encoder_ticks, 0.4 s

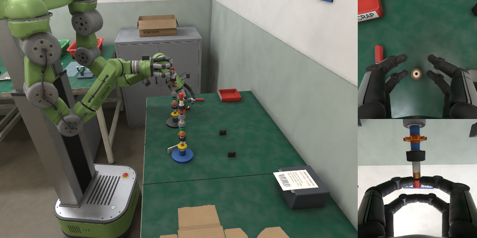R joints -43 -17 24 125 114 63 108, 517 9 298, 99 11 0, -11 99 1, 7, tips 18 -11 130, 18 12 130, -18 5 129, -18 -5 130. L joints -5 -14 40 92 152 98 -122, 577 146 53, 58 -8 -81, -14 -99 0, 39, tips 18 27 147, 18 -27 146, -18 -27 146, -18 27 146. Torso joints 638. Base. Camera 648 -979 678, -10 83 -55, 99 10 -2
1553,1857,2319,3467,3348,2759,3274,7,18,-11,130,18,12,130,-18,5,129,-18,-5,130,1990,1888,2504,3092,3775,3165,655,39,18,27,147,18,-27,146,-18,-27,146,-18,27,146,638,0,0,2048

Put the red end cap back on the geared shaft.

1551,1861,2335,3469,3353,2784,3244,0,18,4,120,21,-14,109,-18,-19,110,-18,19,111,1990,1887,2505,3094,3774,3167,654,39,18,27,147,18,-27,146,-18,-27,146,-18,27,146,638,0,0,2048
